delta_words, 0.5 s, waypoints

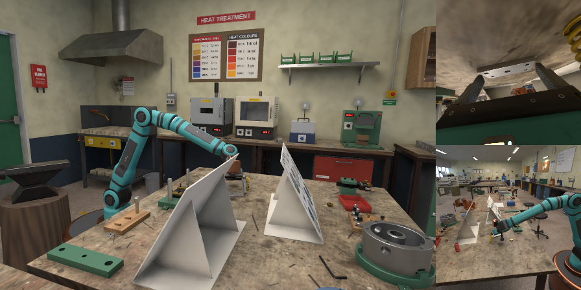R 82 425 1159, 7 70 -72, 100 0 9, 110. Base. Camera 445, 0 17 99, 100 -2 0

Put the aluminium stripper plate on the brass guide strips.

R down 3 near 2 tipaway 0 close 40 B500500500
